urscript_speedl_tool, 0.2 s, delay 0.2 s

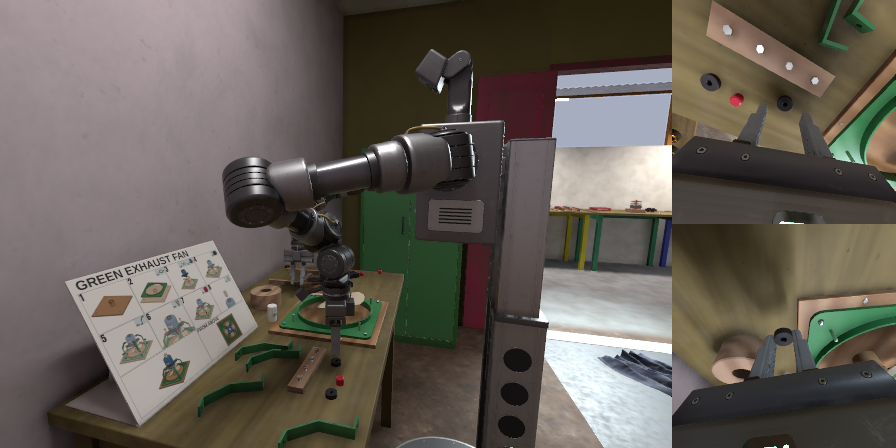R -146 393 1186, -4 96 -27, 99 1 -12, 24. L 1 403 741, 0 100 0, 1 0 100, 46. Base. Camera 459, 0 14 99, 100 0 0

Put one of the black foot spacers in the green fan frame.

speedl(in_tool([-0.107, 0.127, 0.018, -0.17, 0.02, -0.67]), a=5) # right
rq_move(253) # right
speedl(in_tool([0.000, 0.000, 0.000, 0.00, 0.00, 0.00]), a=5) # left
rq_move(149) # left
set_base([0.000, 0.000, 0.00])
